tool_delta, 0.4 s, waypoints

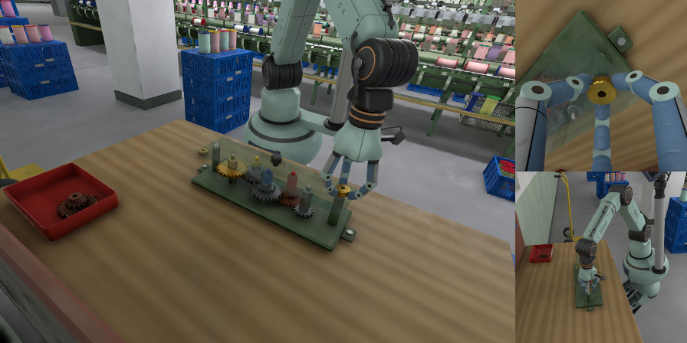R 206 331 454, 0 100 0, -25 0 -97, 25, tips 0 -19 146, 18 11 146, -18 12 146. Base. Camera 446, 4 55 83, 100 -8 0

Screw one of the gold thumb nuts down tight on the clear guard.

R499502501499500599486t500520489i474488485m525485484 B500500500
